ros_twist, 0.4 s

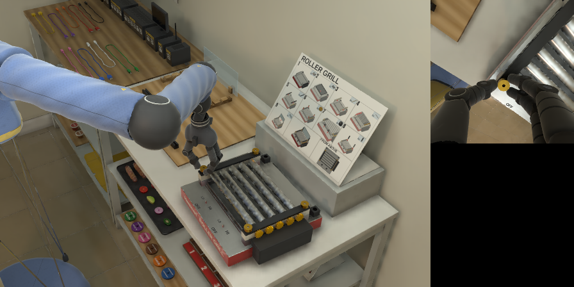R 616 -506 1020, 2 -2 -100, 44 -90 3, 18, tips 0 -21 177, 15 20 178, -15 20 179. Base. Camera -151 -1535 2160, 48 61 -63, 78 -62 0

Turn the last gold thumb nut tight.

twist: {linear: {x: 0.002, y: 0.000, z: -0.001}, angular: {x: 0.00, y: 0.00, z: -1.04}}
gripper: {position: 0.000}
thumb: {thumb_x: 0.000, thumb_y: 0.020, thumb_z: -0.012}
index: {index_x: 0.000, index_y: -0.012, index_z: -0.007}
middle: {middle_x: 0.000, middle_y: -0.014, middle_z: -0.008}
cmd_vel: {linear: {x: 0.000, y: 0.000}, angular: {z: 0.000}}
